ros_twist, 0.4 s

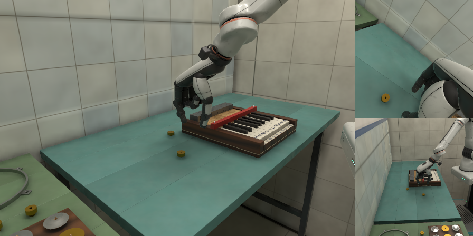R 600 81 105, -4 -1 -100, 94 -34 -3, 33, tips 21 29 176, 22 104 178, 9 62 105, -14 57 94, -30 56 84. Base. Camera 346 758 350, 39 -86 -31, -91 -41 -1

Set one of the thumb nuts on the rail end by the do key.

twist: {linear: {x: 0.041, y: 0.104, z: -0.107}, angular: {x: -0.02, y: -0.15, z: -0.01}}
gripper: {position: 0.033}
thumb: {thumb_x: 0.000, thumb_y: 0.000, thumb_z: 0.000}
index: {index_x: 0.000, index_y: 0.000, index_z: 0.000}
middle: {middle_x: 0.000, middle_y: 0.000, middle_z: 0.000}
ring: {ring_x: 0.000, ring_y: 0.000, ring_z: 0.000}
little: {little_x: 0.000, little_y: 0.000, little_z: 0.000}
cmd_vel: {linear: {x: 0.000, y: 0.000}, angular: {z: 0.000}}
